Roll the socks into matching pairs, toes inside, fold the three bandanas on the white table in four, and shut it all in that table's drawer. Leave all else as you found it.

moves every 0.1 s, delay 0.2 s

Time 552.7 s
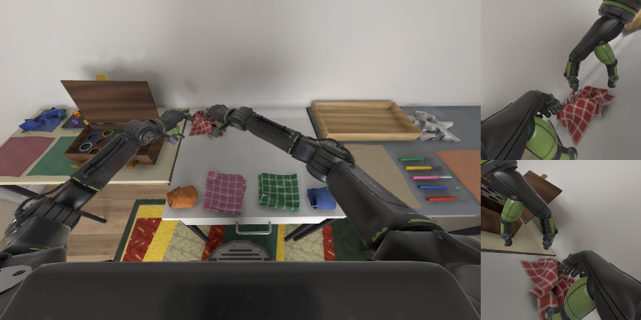C555 R471624388471591531438457566070t515504624i521589625m504590625r488590621l472592608e560585310 L443624383514590541466543416070t515496624i521411625m504411625r487410622l473411609e394594274 E500555

R501507510502505502500 L502507521502493499500
R501507508502504502500 L503507519502494499500
R501505504 L502505512
R501502501501501500500 L501502504501499500500
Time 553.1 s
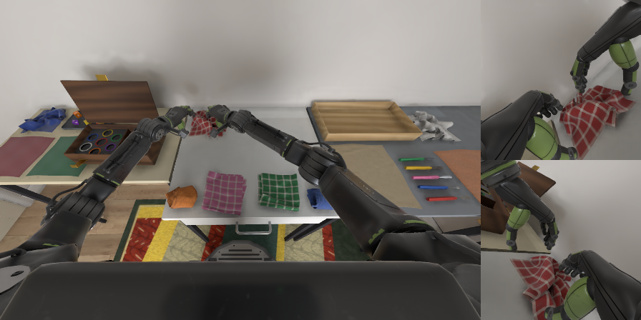C555 R471626393471589536444454569070t515504624i521589625m504590625r488590621l472592608e555588309 L444627393512589544476546415070t515496624i521411625m504411625r487410622l473411609e402599280 E500555

L501500499
hold
hold
hold
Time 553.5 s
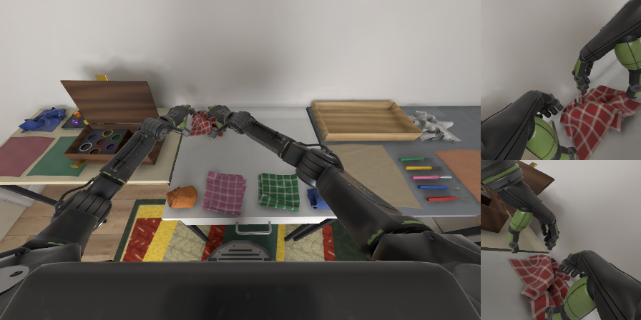C555 R471627394471588537445453569070t515504624i521589625m504590625r488590621l472592608e554588308 L444627395512588545478547415070t515496624i521411625m504411625r487410622l473411609e405600281 E500555

R500505504 L504504506
R500509508 L506508512
R500511508 L505511511
R501512506e489488505 L502512507
R500510503 L501511503
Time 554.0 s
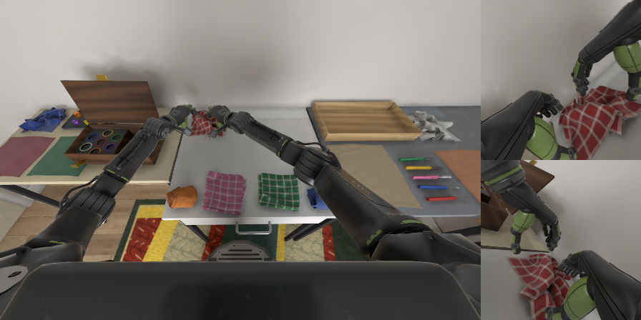C555 R470629396471588537445453569070t515504624i521589625m504590625r488590621l472592608e551587309 L445629398512588545478547415070t515496624i521411625m504411625r487410622l473411609e408600284 E500555

R502508502 L501509501
R501506500 L501508500
R501505499 L501507499
hold
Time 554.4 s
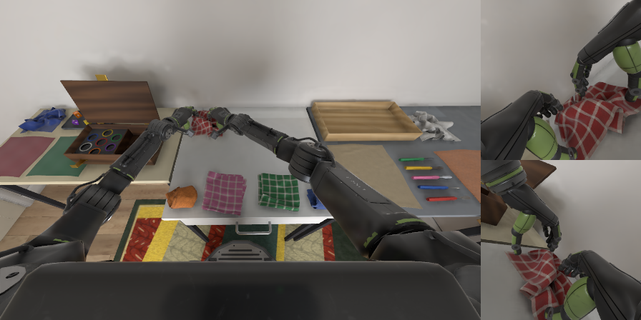C555 R470634399471588537445453569070t515504624i521589625m504590625r488590621l472592608e547584310 L446634400512588545478547415070t515496624i521411625m504411625r487410622l473411609e410600285 E500555

hold
hold
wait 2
R501501497
hold
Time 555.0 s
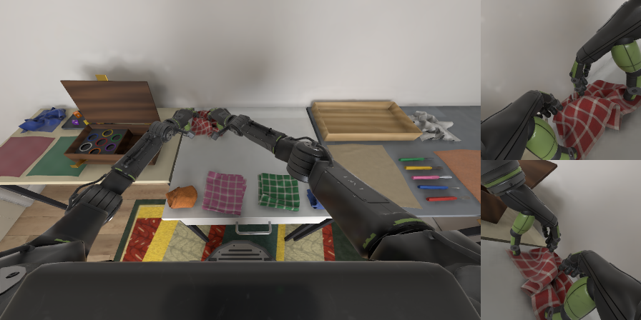C555 R470635399471588537445453569070t515505624i521589625m504590625r488590621l472592608e546583310 L446635400512588545478547415070t515496624i521411625m504411625r487410622l473411609e411600285 E500555

R502501497t500499500
hold
hold
Rt500498500
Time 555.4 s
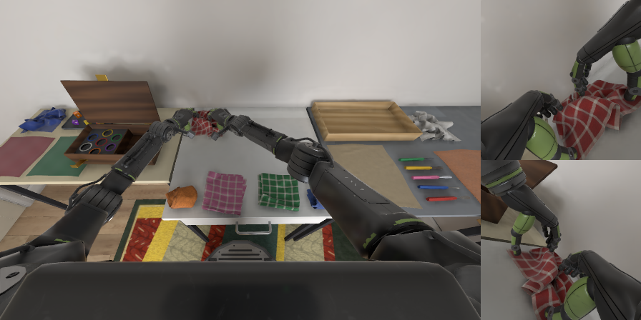C555 R470635399471588537445453569069t515506624i521589625m504590625r488590621l472592608e546584309 L446635400512588545478547415070t515496624i521411625m504411625r487410622l473411609e411600286 E500555

Rt500497500 L501501499
R501502498 L501502499
L501503499
L501503499
R501503499t500496500 L501504500
R501503498 L501504499
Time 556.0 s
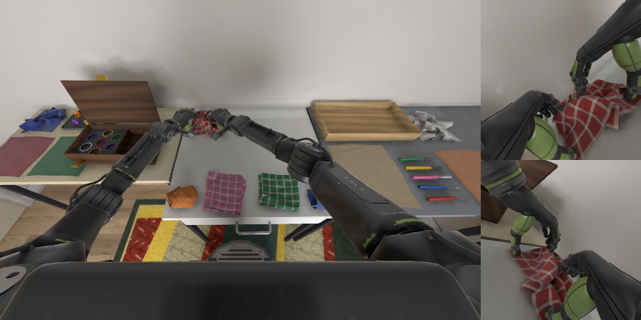C555 R470635399471588537445453569069t515506624i521589625m504590625r488590621l472592608e546584310 L446636400512588545478547415070t515496624i521411625m504411625r487410622l473411609e411600286 E500555

R501503496499501500500t500495500 L501503497
R502504494 L501503494
R503504491500501500500 L501503492
R504503490t501494499 L501503490t501504500
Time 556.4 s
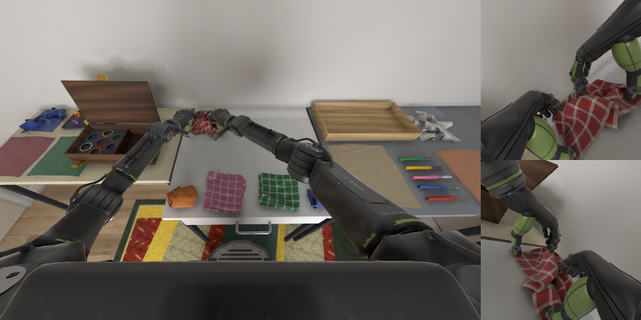C555 R470635398471589536445453569069t514506625i521589625m504590625r488590621l472592608e547585310 L446636400512588545478547415068t514494624i521411625m504411625r487410622l473411609e411600286 E500555

R506503489500502500500t501493499 L501503489
R509504488 L502503487499499500500t501505500
R512504486500502500500 L502503486t501506500
R517504484500503500500t501494500 L503503484
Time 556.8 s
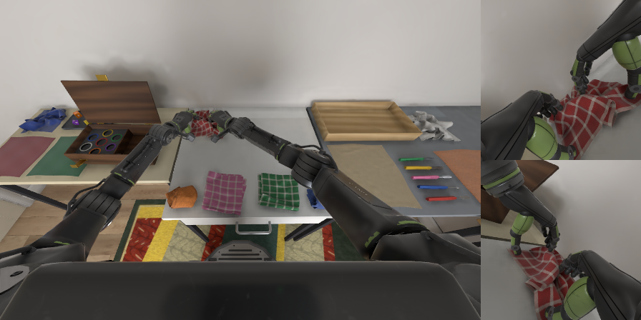C555 R472635395472589537446454570069t515505624i521589625m504590625r488590621l472592608e551590307 L446636397512588546478547415067t515493624i521411625m504411625r487410622l473411609e409602283 E500555

R522504482499503500500 L503504482t501506500
R526504480499503500500t500493500 L504504479499500501500t501506500
R531504478500503500500 L505504478
R536505477500503500500 L506504477499500500500t501507500
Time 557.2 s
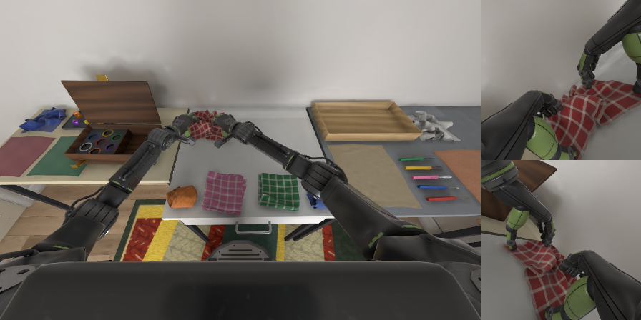C555 R478635389473589537448454572070t516505624i521589625m504590625r488590621l472592608e560597303 L447636391512589545479546414068t515494625i521411625m504411625r487410622l473411609e408605277 E500555

R539505476499503499500 L506504475499500500500
R539505475499503499500t499494499 L506504474t501507499
R538505475499504499500 L506504474499500501500
R535504475499504499500 L506504475
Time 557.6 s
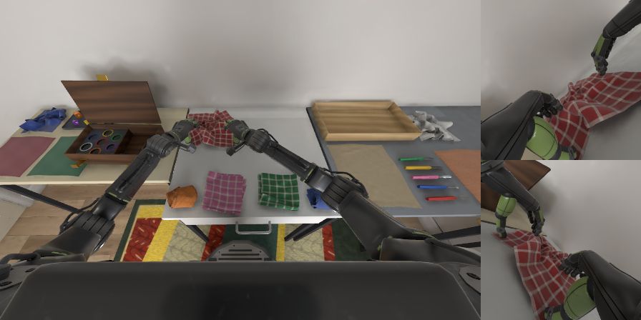C555 R492635380475589538452455575071t516504625i521589625m504590625r488590621l472592608e575604295 L449636381511589544478545414069t515495625i521411625m504411625r487410622l473411609e406609270 E500555

R530504475499503500500 L505504475499500500500
R524504476499503500500t499495499 L504504476
R516503478499503500500t499496499 L502503478499500500500
R509503480500503499500 L501503479t501504500
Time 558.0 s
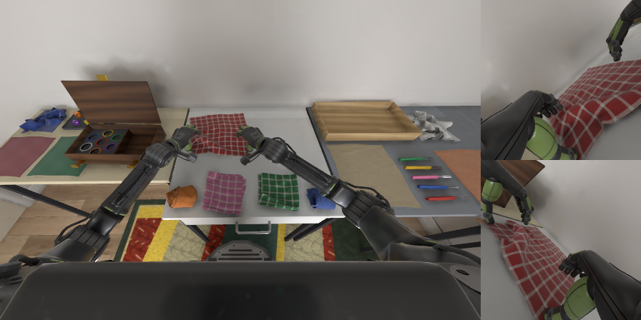C555 R506635370478590538455456578072t515503624i521589625m504590625r488590621l472592608e588607285 L451636371511590543478544413071t515497624i521411625m504411625r487410622l473411609e405611262 E500555

R504503482500503499500 L500503481499500500500
R501503483t500497500 L500503483t501503500
R501503485500502500500 L500503485
R501503487499502500500 L500503486t500502499
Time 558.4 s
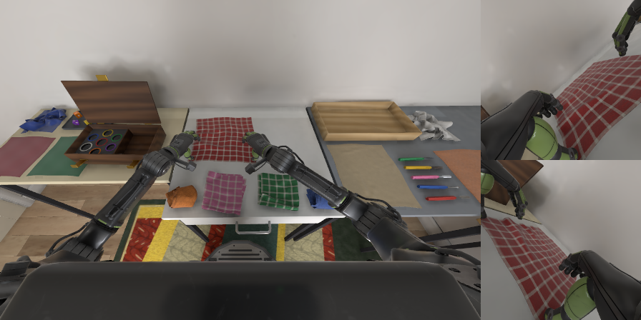C555 R511635361480590538458457580072t515503624i521589625m504590625r488590621l472592608e592609278 L452636362511590542478543413071t516497624i521411625m504411625r487410622l473411609e403612256 E500555

R501503489t500497500 L500503488499500501500
R501503490500501500500 L500503490
R501503492500502500500t501497500 L500502492
R500503493t501497500 L500502493t499503500
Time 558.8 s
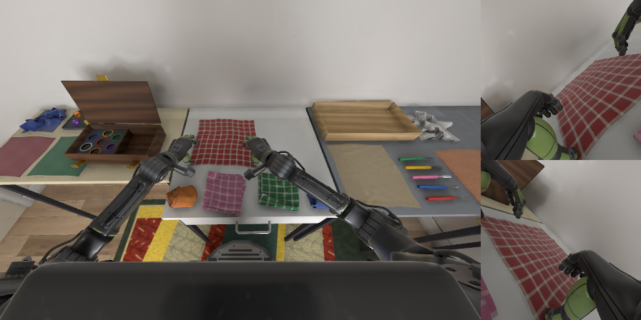C555 R511635356481591538460458581071t514503624i521589625m504590625r488590621l472592608e593611275 L452636357511591541478542412071t516497624i521411625m504411625r487410622l473410609e402612251 E500555

R500503495 L500502496
Lt499502500
Lt499502500
Rt501497500
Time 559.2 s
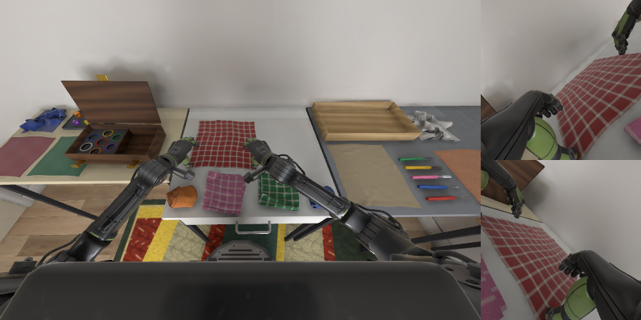C555 R511635354482591538461458582071t514504624i521589625m504590625r488590621l472592608e593612273 L452636355510591541478542412071t515496624i521411625m504411625r487410622l473410609e401612249 E500555

R500502500t501504500i500493500m500494500r500493500l500494501 L500501500t499494500i500507500m500506500r500506500l500504500
R500493504498502499500t501512500i500487500m500488500r500487500l500486501 L500492503498499500500t500487500i500513500m500512500r500512500l500511500
R500485508496505498500i500487500m500488500r500488500l500487500 L501484508496497501500i500513500m500512500r500512500
R499486513494507498500t500511500i500495500m500494500r500495500l500496500 L501486513494495501500t500498500i500501500m500501500r500507500l499505499
R500494516492509498500t500503500i500496500m500495500r500496500l500498500 L501494516491494501500t500495500i500502500m501501500r500506500l499503499
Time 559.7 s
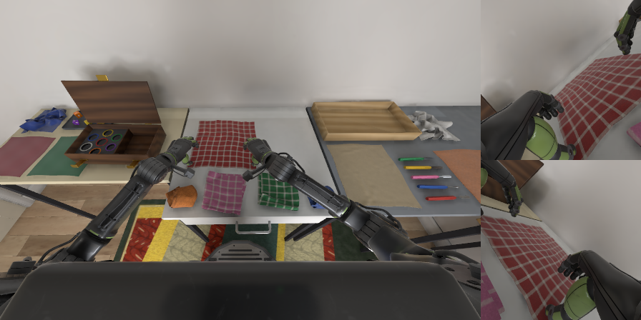C555 R511633355484592536463460584055t515511624i521580625m504582626r488581621l472581610e593612274 L452634355510592539479540411054t515488624i521420625m504419626r487418622l473419611e401612251 E500555

R501498520490511498500t500502500 L501498520489494502500t500497500i500503500m500504500r500503500l500502500
R501500524488512498500i500499500m500499500 L502500524488493502500
R501501527488513497500t500507499i500496499m500498499 L503501526488492501500i500501500m500501500
R502502528488513497500t500502500i500499500m500499500 L504501527488493501500t500491499i500504499m500502499
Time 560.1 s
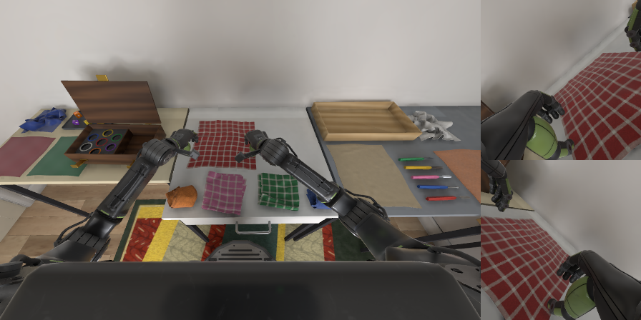C555 R512631362491596525474473593043t515517624i521575625m504575625r488576621l472577609e585610282 L452631363505596526486526405044t515483624i521424625m504423626r487425622l472423609e405611263 E500555

R502503526489511498500t500507499i500496500m500497499 L504501527489494502500t500498500i500501500
R502504525490510498500t500498501i500502501m500500501 L504502525490494502500t500493499i500504499m500503499
R502504522492509498500m500501500 L504503522492494501500t500503501i500499501m500500501
R502503519494507499500i500502500 L503503518494496501500m500499501
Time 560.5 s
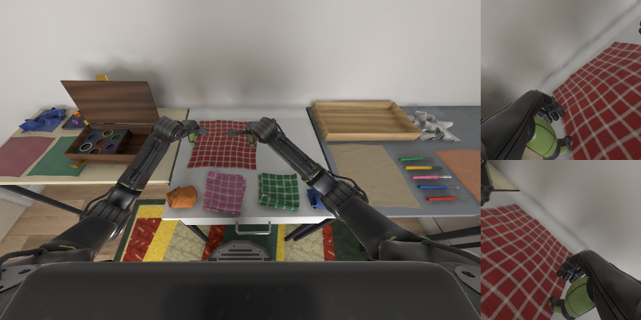C555 R512632373498600508491492599036t515522624i521572625m504573625r488575621l472577609e573606293 L453632374501600509496509400036t515478624i521427625m504426625r487425622l473423609e415608279 E500555

R502502511497504499500t500499500 L502501510497498500500
R501501503 L501500503499499500500i500499500
hold
hold
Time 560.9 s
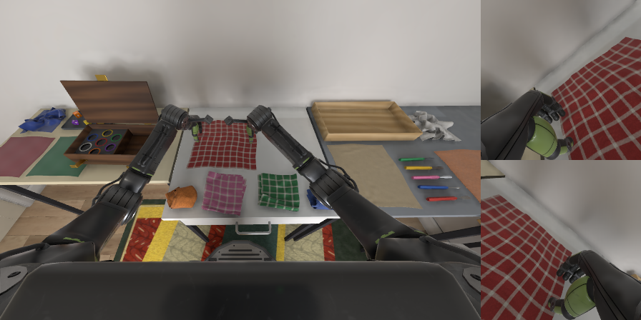C555 R513633379500600500499500600040t515519625i521574625m504575625r488575621l472577609e565601299 L454633380500600500501500400039t515480625i521426626m504426626r487425622l473423609e421604288 E500555

hold
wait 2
R500501500 L499501499
hold
L500500499
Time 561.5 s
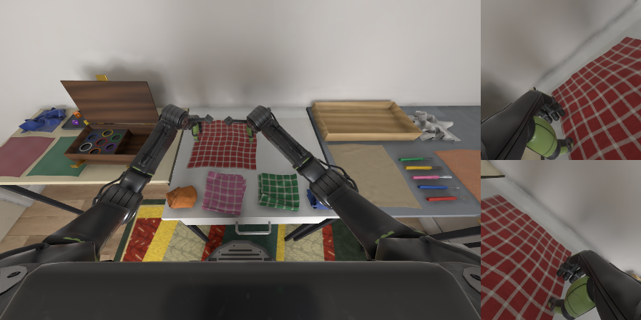C555 R513633380500600501499499600040t515520625i521574625m504575625r488575621l472577609e565601299 L454633380500600500501500400040t515480625i521426626m504426626r487425622l473423609e422604288 E500555

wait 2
R503505498500500501500 L502505499
R505510498 L503511499499500500500
R505512498 L503514499
R503511498 L502512500
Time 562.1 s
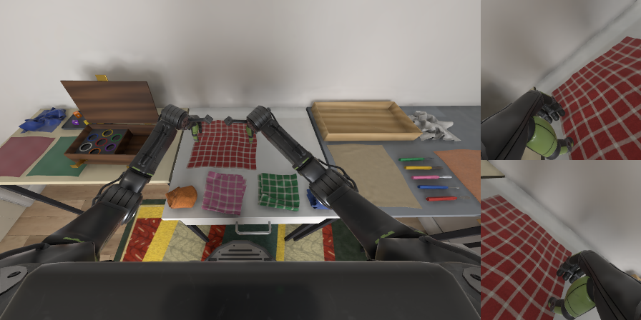C555 R513634380500600501499499600040t515520625i521574625m504575625r488575621l472577609e565601299 L454634380500600500501500400040t515480625i521426626m504426626r487425622l473423609e422605288 E500555

R501509498e502499501 L501510499
R500507499 L501508499
hold
R500502499
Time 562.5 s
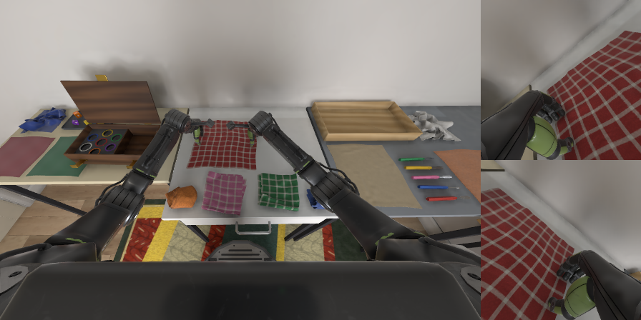C555 R514639379500600500499500600040t515520625i521574625m504575625r488575621l472577609e566602298 L454639380500600499501499400040t515480625i521426626m504426626r487425622l473423609e423606288 E500555

hold
hold
R501501499 L500501499
R501502499 L500502499
R501503499 L500503499
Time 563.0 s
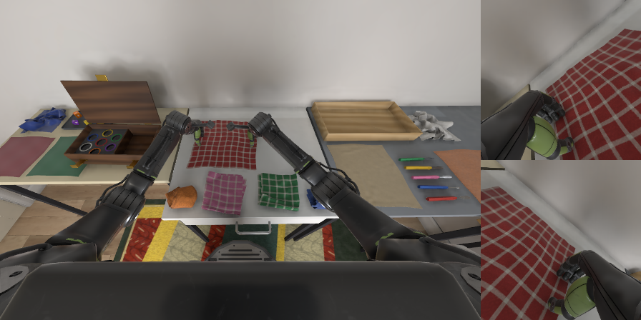C555 R514640379500600501499499600040t515520625i521574625m504575625r488575621l472577609e566602298 L455640380500600499501499400040t515480625i521426626m504426626r487425622l473423609e423606287 E500555

R501504499 L500503499
R501505499 L501504499
R501506499 L501505499
hold
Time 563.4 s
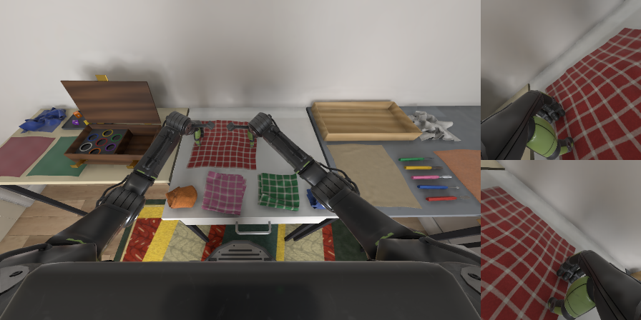C555 R514640380499600501499499600040t515519624i521574625m504575625r488575621l472577609e566602298 L454641380500600500501500400040t515480625i521426626m504426625r487425622l473423609e423606287 E500555

hold
R501505499499500500500
R501505499498500500500
R500505499498500500500m500500501 L500505499499500500500
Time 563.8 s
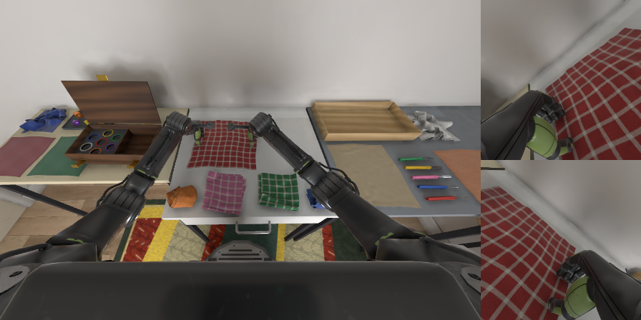C555 R514640380499600500499500600040t515519624i521574625m504575625r488575621l472577609e566602298 L454641381500600500501500400040t515481625i521426626m504426625r487425622l473423609e423606288 E500555

Rt499500500
Lt500500499m501499500
Rt499500500
Rt501500500i500501501
Rt501500500m501501501 Lm500499500
